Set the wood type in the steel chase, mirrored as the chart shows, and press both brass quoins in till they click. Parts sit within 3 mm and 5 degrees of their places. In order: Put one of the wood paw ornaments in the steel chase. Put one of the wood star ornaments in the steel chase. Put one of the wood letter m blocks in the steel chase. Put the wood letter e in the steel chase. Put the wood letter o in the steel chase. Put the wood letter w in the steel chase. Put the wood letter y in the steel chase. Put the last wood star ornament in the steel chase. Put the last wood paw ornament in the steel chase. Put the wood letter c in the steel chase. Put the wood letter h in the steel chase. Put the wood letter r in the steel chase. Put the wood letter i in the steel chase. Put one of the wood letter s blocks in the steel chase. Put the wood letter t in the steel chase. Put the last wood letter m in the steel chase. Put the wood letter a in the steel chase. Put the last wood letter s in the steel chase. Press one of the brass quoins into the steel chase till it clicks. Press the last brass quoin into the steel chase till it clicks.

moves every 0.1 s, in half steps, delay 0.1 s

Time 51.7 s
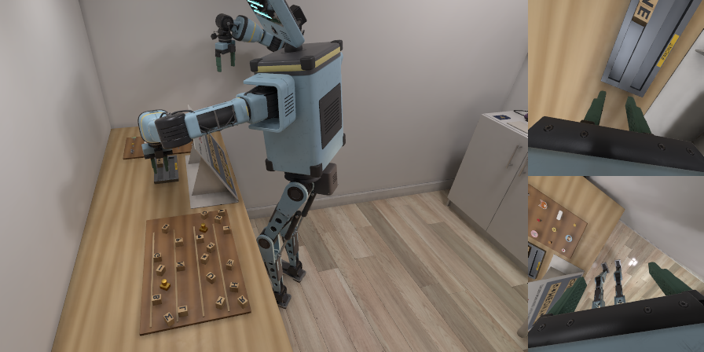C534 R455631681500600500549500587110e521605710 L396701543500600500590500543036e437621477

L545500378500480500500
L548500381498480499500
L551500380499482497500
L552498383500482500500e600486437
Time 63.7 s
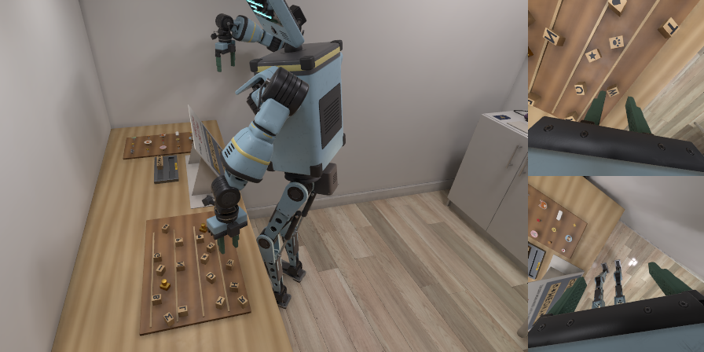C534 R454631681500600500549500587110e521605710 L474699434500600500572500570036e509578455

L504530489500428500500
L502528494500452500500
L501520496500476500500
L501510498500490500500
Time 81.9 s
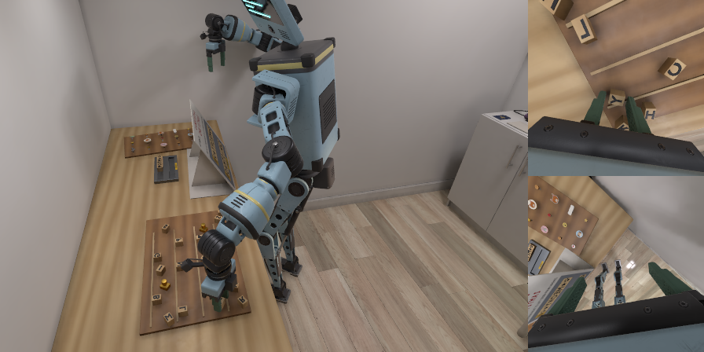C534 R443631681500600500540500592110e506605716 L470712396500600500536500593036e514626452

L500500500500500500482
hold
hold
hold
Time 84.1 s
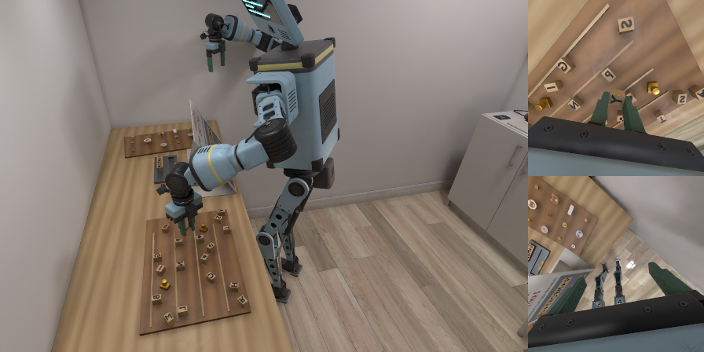C534 R443631681500600500540500592110e506605716 L436700459500600500567500575024e506612451

L435502615502518501500e412518508
L438502614502518501500
L437500616500520500500
L435498615500520500500
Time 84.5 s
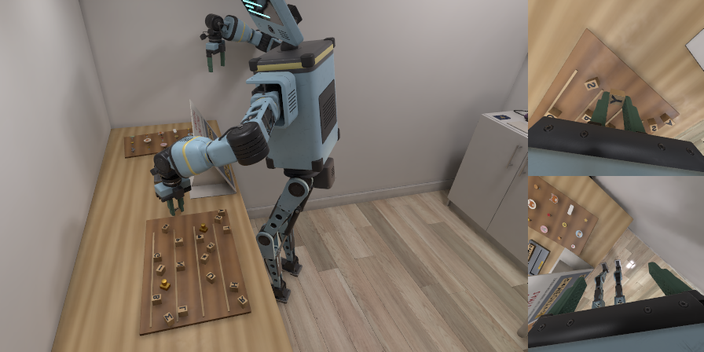C534 R443631681500600500540500592110e506605716 L422700485500600500577500564024e487615453

L437500616500518500500
L441502618502518501500
L444500620502520501500
L450500622500520500500e400512569
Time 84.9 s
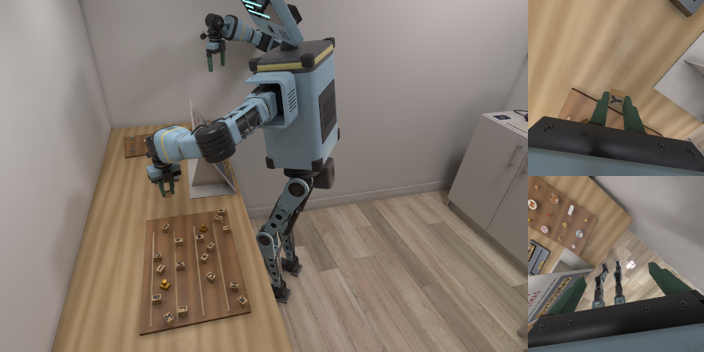C534 R443631681500600500540500592110e506605716 L407700514500600500586500550024e458620465

L452500621500520500500
L452500623502520501500
L454508622500518500500
L452508621500518500500
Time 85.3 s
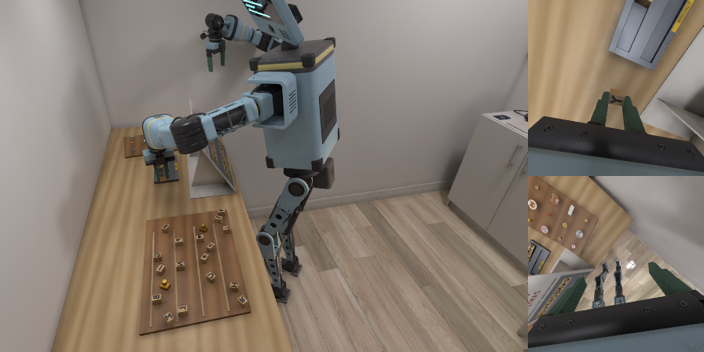C534 R443631681500600500540500592110e506605716 L398700538500600500592500538024e442622479

L457516612502518501500
L462522597501516503500e453512593
L475520566499510502500
L486514533502506501500
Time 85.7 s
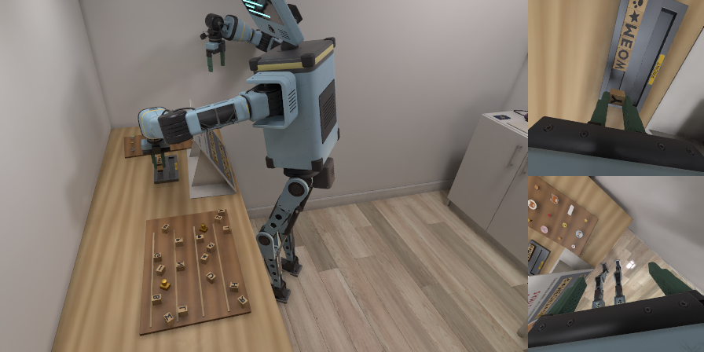C534 R443631681500600500540500592110e506604716 L388704565500600500597500525024e427625504

L495512511502502501500
hold
hold
hold
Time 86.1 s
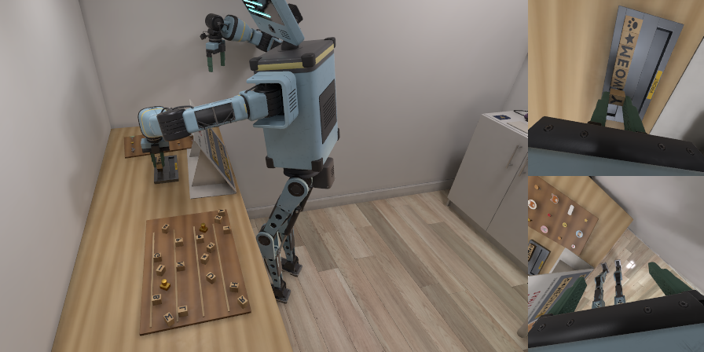C534 R443631681500600500540500592110e506605716 L387706568500600500597500523024e427626505

L500504500
L498510499
L498516499
L498518499
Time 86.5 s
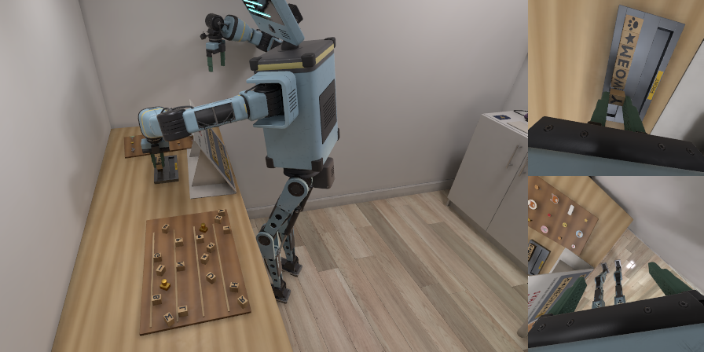C534 R443631681500600500540500592110e506605716 L387707568500600500597500523024e427627506

L500520500
L500520500
L500516500
L499510502
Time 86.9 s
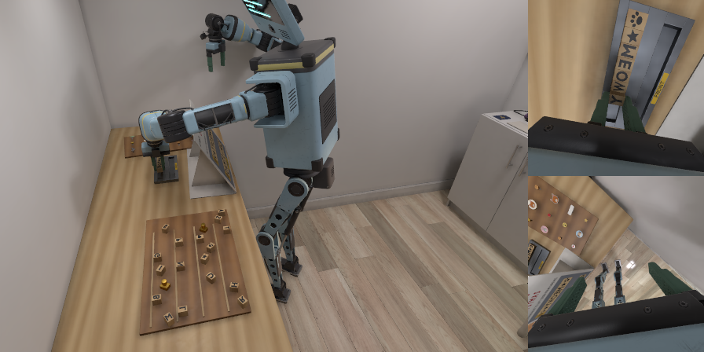C534 R443631681500600500540500592110e506605716 L387711568500600500597500523024e427629507

L498506504
hold
L500502500
hold
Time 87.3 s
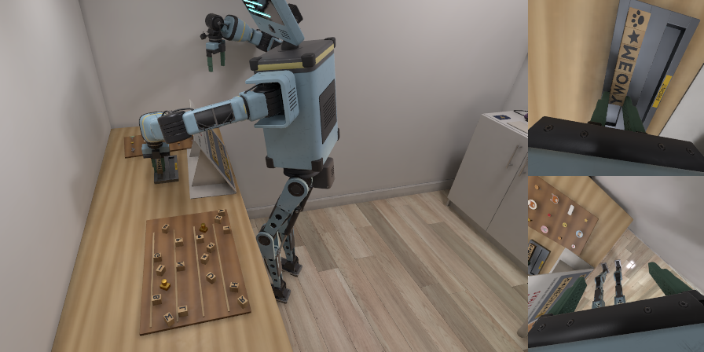C534 R443631681500600500540500592110e506605716 L386713568500600500597500523024e427630507

hold
L500500500500500500512
hold
hold
hold
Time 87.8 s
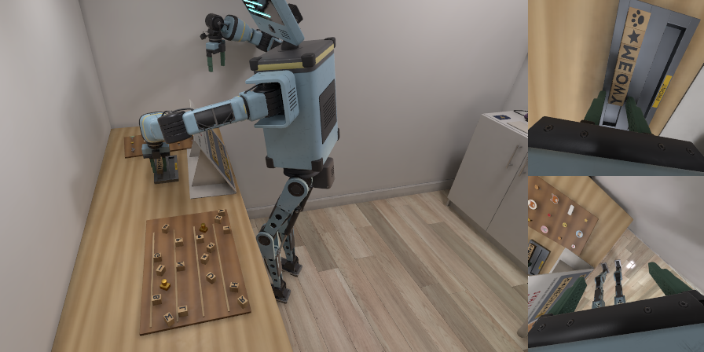C534 R443631681500600500540500592110e506605716 L387713568500600500597500523036e427630507

L500498500
L500484500
L500466500
L503452493
L511450477498496499500
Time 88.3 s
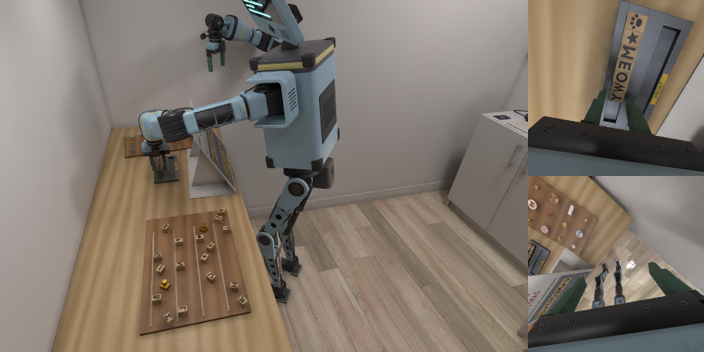C534 R443631681500600500540500592110e506605716 L387707568500600500597500523036e427627505

L523466444498488499500
L534484412500482500500
L542496389501478498500
L547498380501476498500
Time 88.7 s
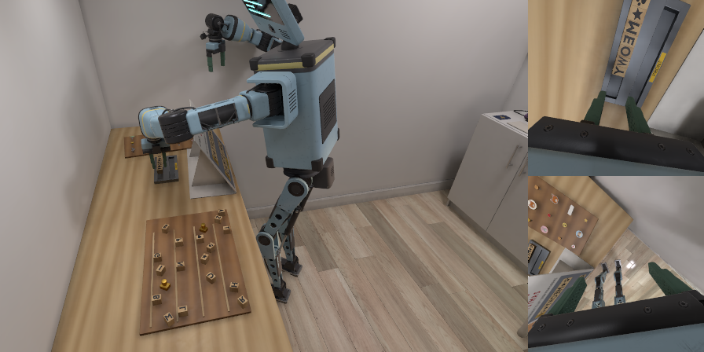C534 R443631681500600500540500592110e506605716 L392701553499600500594501533036e435623488

L548500379500474500500
L548500379500474500500
L548500379500476500500
L549500379498476499500
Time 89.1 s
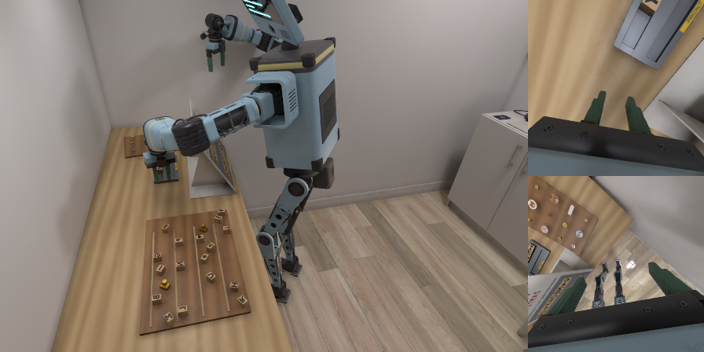C534 R443631681500600500540500592110e506605716 L403701526500600500586500551036e454620468

L555500382499476497500
L560498385501476498500
L566498386500474500500e607484454
L568498386500474500500e609488464
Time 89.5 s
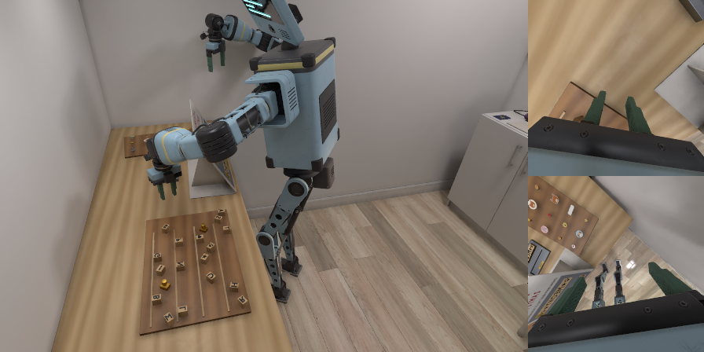C534 R443631681500600500540500592110e506605716 L413701503500600500577500564036e470617458

L569500389500476500500e606488474
L569500389498476499500e603482481
L569500389498474499500e594482490
L570500387500474500500e589484496
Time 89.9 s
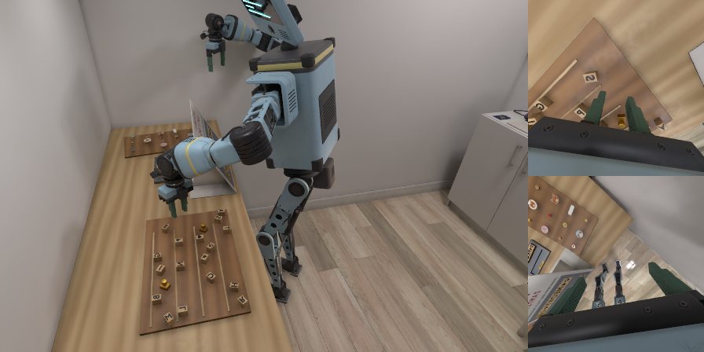C534 R443631681500600500540500592110e506605716 L428701478500600500563500578036e494613452

L570504387500476500500e581486502
L567506390500476500500e569490504
L565514398498476499500e553498506
L556518412498480499500e539502506
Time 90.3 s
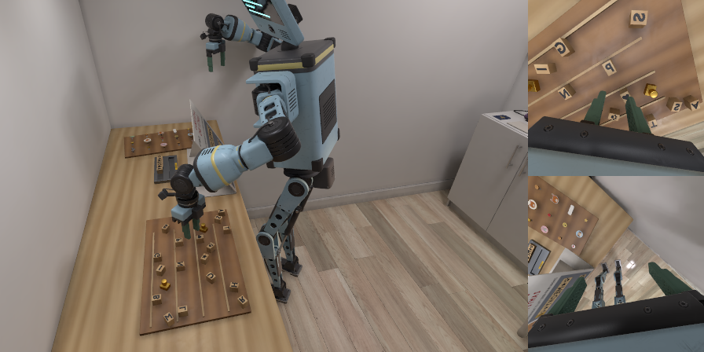C534 R443631681500600500540500592110e506605716 L443702453500600500547500588036e512610452

L538518440500488500500
L518514467500492500500
L506506487
hold
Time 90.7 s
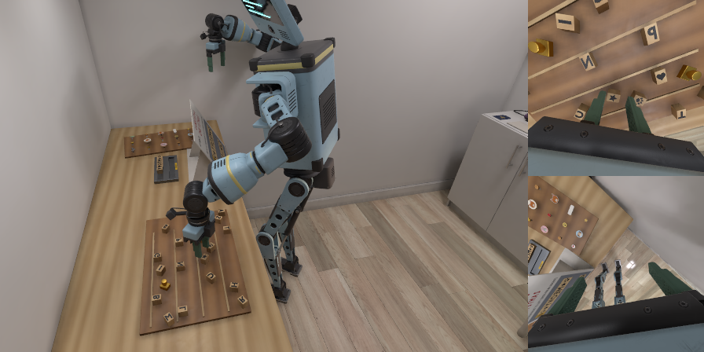C534 R443631681500600500540500592110e506605716 L452706438500600500536500593036e518611453

hold
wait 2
L499500502
hold
hold
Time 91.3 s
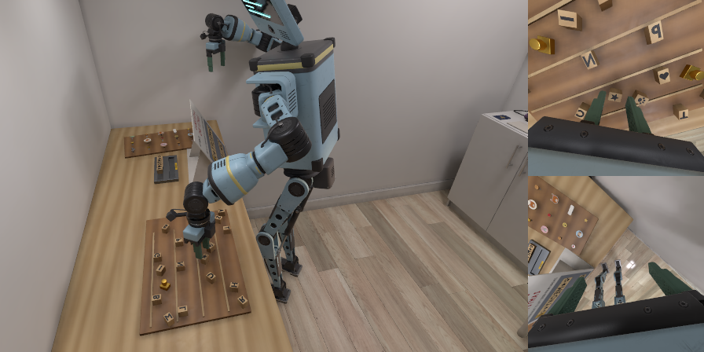C534 R443631681500600500540500592110e506605716 L452706438500600500536500593036e518611453

hold
L504512497
L504522495
L502526496
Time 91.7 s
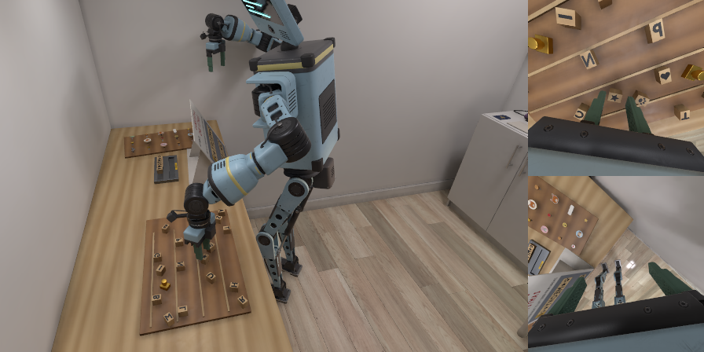C534 R443631681500600500540500592110e506605716 L453708438500600500536500593036e517612452

L500524500
L500516500
L500508500
hold
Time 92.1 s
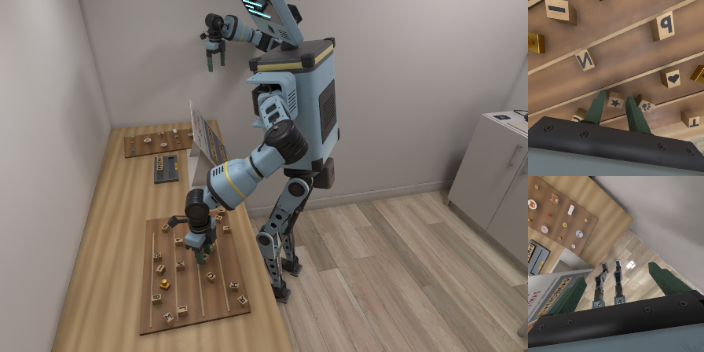C534 R443631681500600500540500592110e506605716 L453712438500600500536500593036e516613452

hold
L500500500500500500482
hold
hold
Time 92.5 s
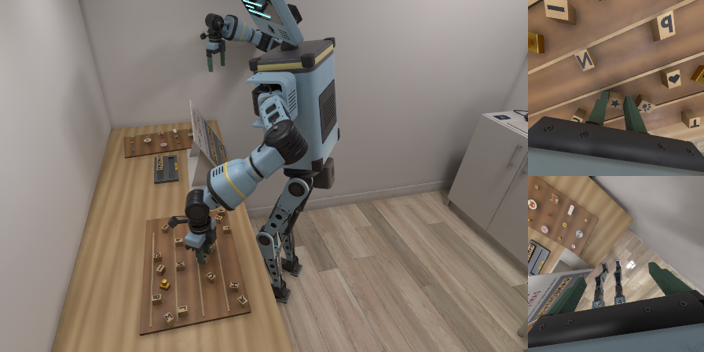C534 R443631681500600500540500592110e506605716 L453712438500600500536500593025e516613452

hold
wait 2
L500482500
L499464502e519492502
L496452509500496500500
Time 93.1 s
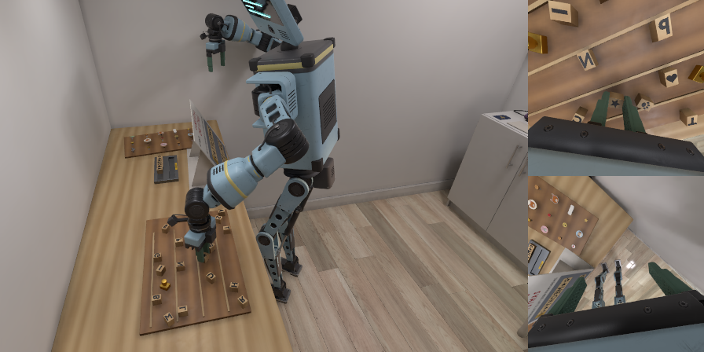C534 R443631681500600500540500592110e506605716 L453708438500600500536500593024e518612452

L488448521500490500500
L470464548500474500500
L452484577500460500500e469498496
L438496597500452500500e450508494
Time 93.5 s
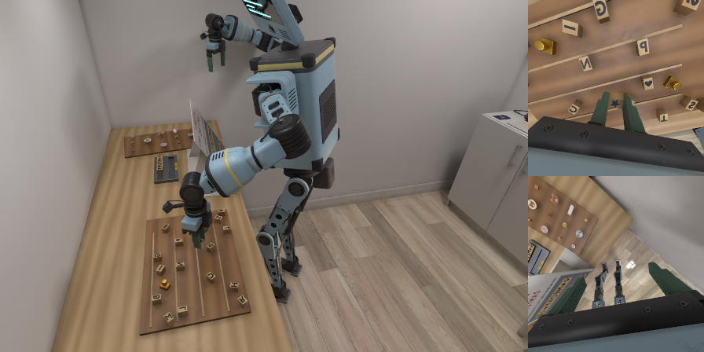C534 R443631681500600500540500592110e506605716 L446700448500600500518500598024e516609452

L433500606500446500500e436512494
L434500608502444501500e427516496
L433500607502444501500e420518499
L432500609500442500500e409520505
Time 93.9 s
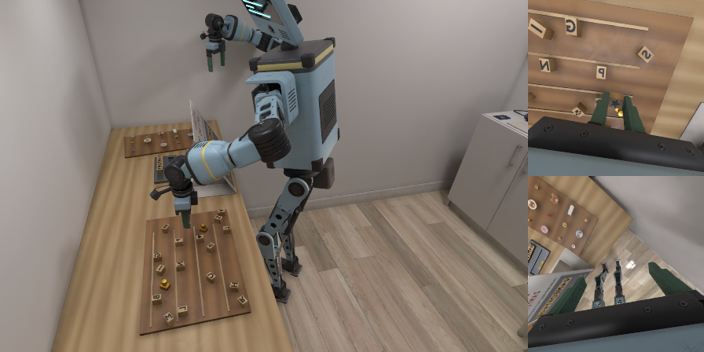C534 R443631681500600500540500592110e506605716 L432700472500600500477500597024e500612451

L432502609500442500500e404520511
L432500609501442503500e399520520
L434500608499442502500
L437502607500444500500
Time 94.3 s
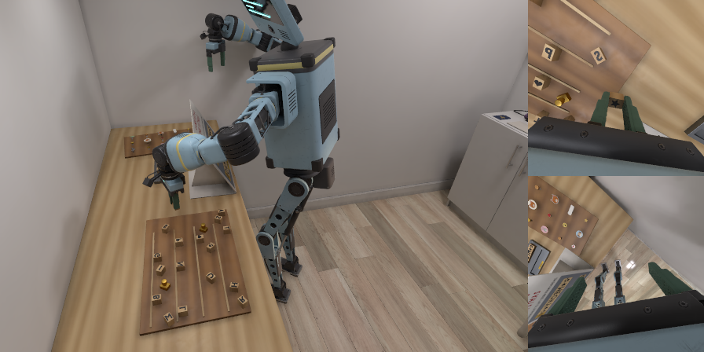C534 R443631681500600500540500592110e506605716 L417700497500600500437500578024e477617456

L436500609502444501500
L442500614502442501500
L449500615500442500500
L452500617500444500500
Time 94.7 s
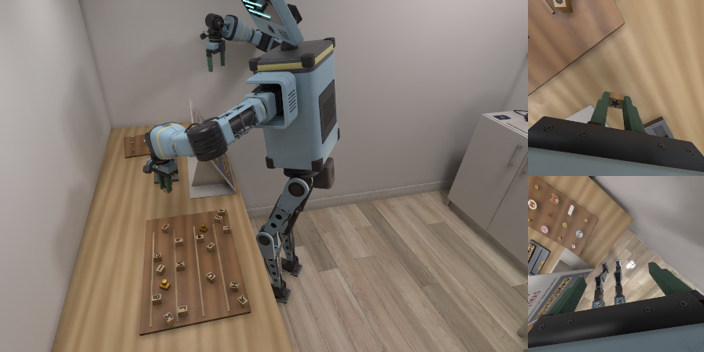C534 R443631681500600500540500592110e506605716 L405700522500600500410500544024e455620467

L451502619500444500500e411508579
L451506619499444502500e415506588
L452506617501444503500e424510592
L457516608502448501500
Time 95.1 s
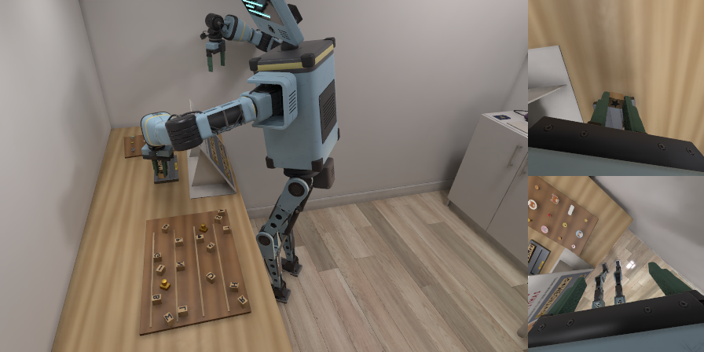C534 R443631681500600500540500592110e506605716 L394701548500600500400500503024e436622487

L461520594502454501500
L474518563500468500500
L487514531500484500500
L497508512501494503500
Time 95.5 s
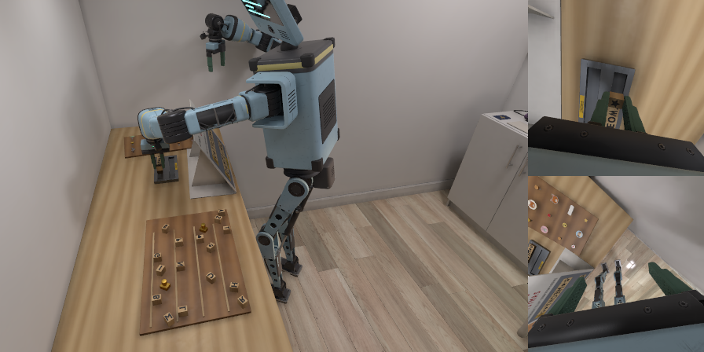C534 R443631681500600500540500592110e506605716 L388705563500600500402500479024e428626501

hold
L501502498500500500500
hold
hold
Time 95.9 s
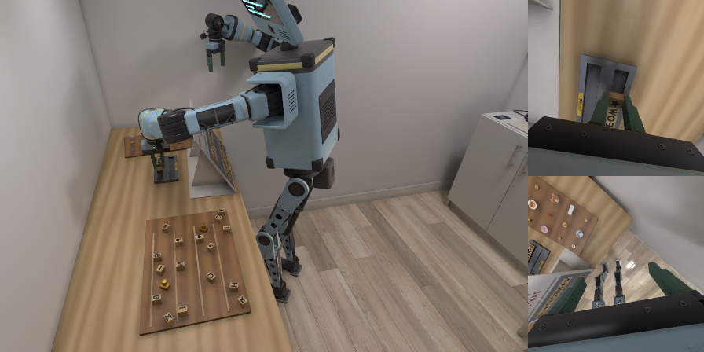C534 R443631681500600500540500592110e506605716 L388705563500600500403500478024e428626501

L498504499500498500500
L496510498
L496516498
L498520499
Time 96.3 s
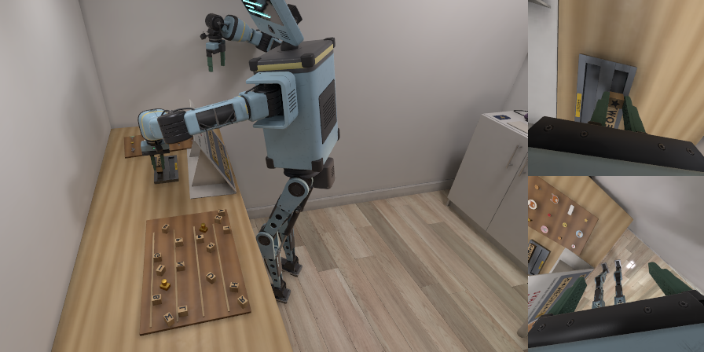C534 R443631681500600500540500592110e506605716 L388707563500600500403500477024e428627501

L500522500
L500520500
L499516502
L499512502
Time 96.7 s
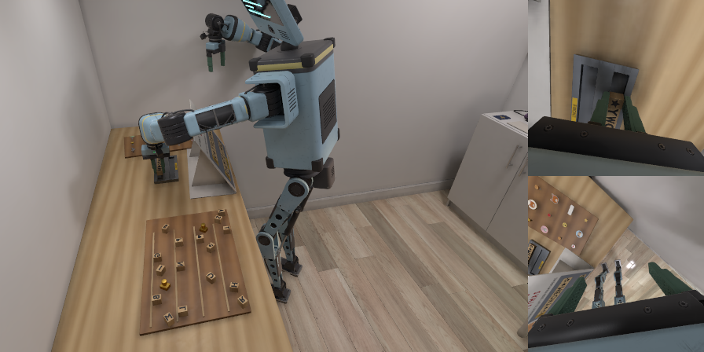C534 R443631681500600500540500592110e506605716 L388711563500600500403500477024e428629502

L499506502
L501502503
hold
L499502502
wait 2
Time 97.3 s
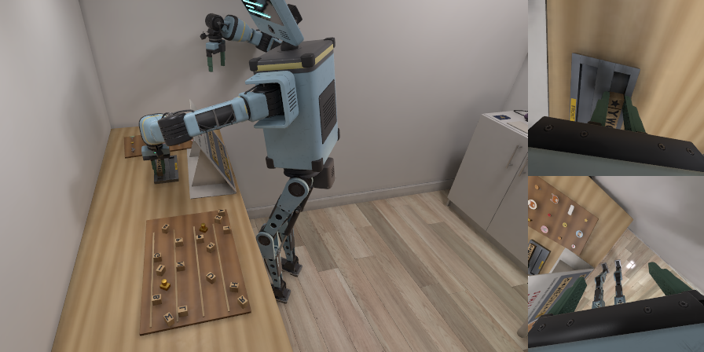C534 R443631681500600500540500592110e506605716 L388712564500600500403500477024e428629503

L500500500
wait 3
L500500500500500500512
hold
hold
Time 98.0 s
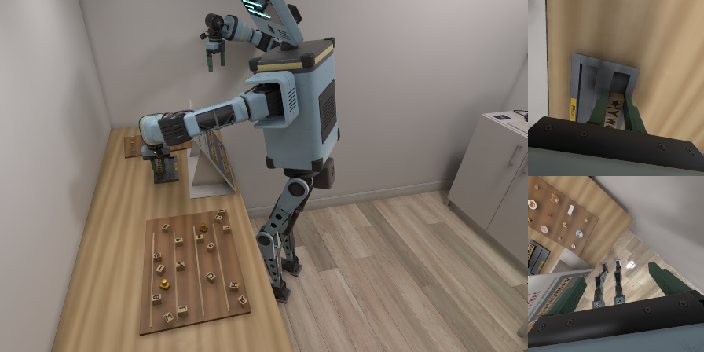C534 R443631681500600500540500592110e506605716 L388712564500600500403500477036e428629503

hold
L500494500
L500480500
L501464498
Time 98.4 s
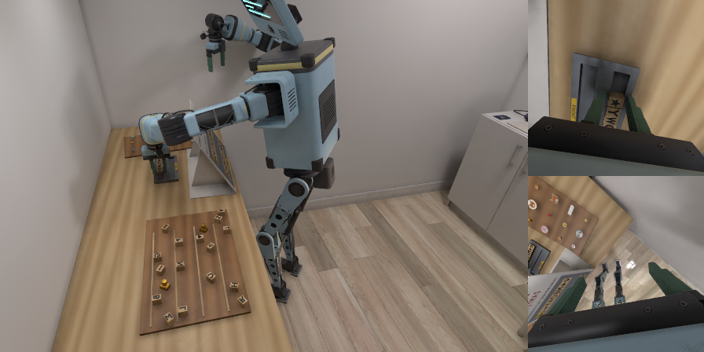C534 R443631681500600500540500592110e506605716 L388710564500600500403500477036e428629502

L503452488500498500500
L513454469500494500500
L526470433500488500500
L540490404500482500500
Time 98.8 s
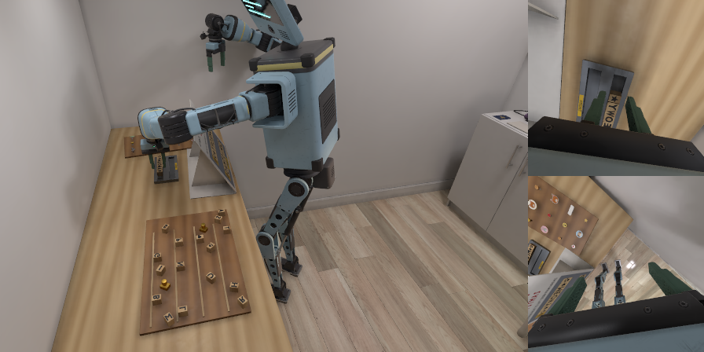C534 R443631681500600500540500592110e506605716 L391702556499600500404499472036e432624493

L547498385500478500500
L550498378501478498500
L551498376499478497500
L551500376498478499500
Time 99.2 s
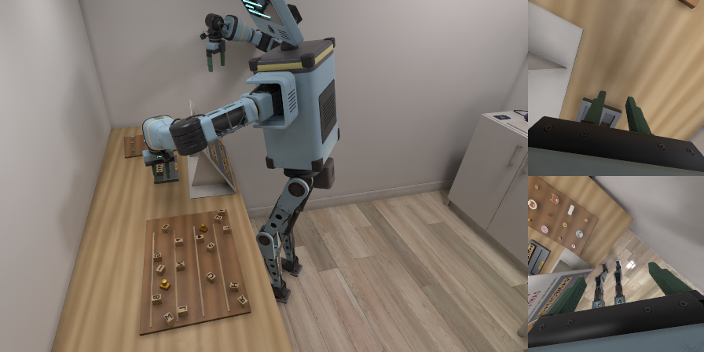C534 R443631681500600500540500592110e506605716 L400701533500600501409500458036e444622477

L551500376500478500500
L557500378501478498500
L568500386499478497500
L577500395498478499500e609482455
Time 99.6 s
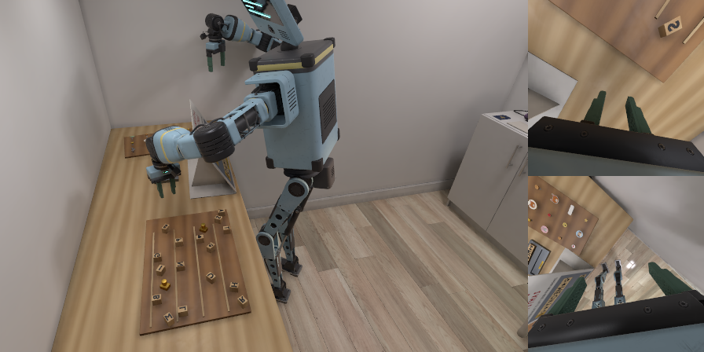C534 R443631681500600500540500592110e506605716 L412701505500600501418500443036e465618461

L581498397500478500500
L585498399500478500500
L587500398498480499500e612474483
L585500397498478499500e610478493
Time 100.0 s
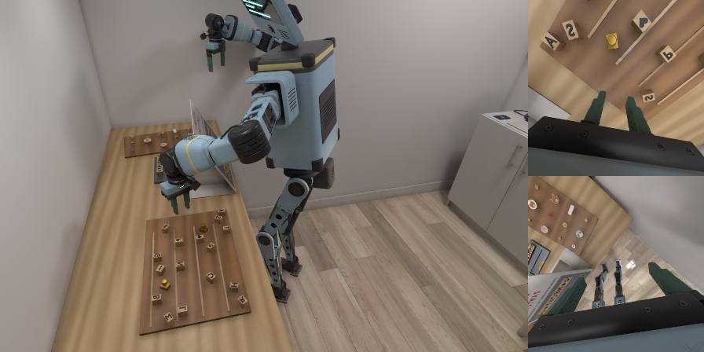C534 R443631681500600500540500592110e506605716 L430701482500600500428500430036e491613452

L585504399501478498500e602480500
L583508402501478498500e590482508
L576514408498480499500e575486510
L563520424498484499500e554494508
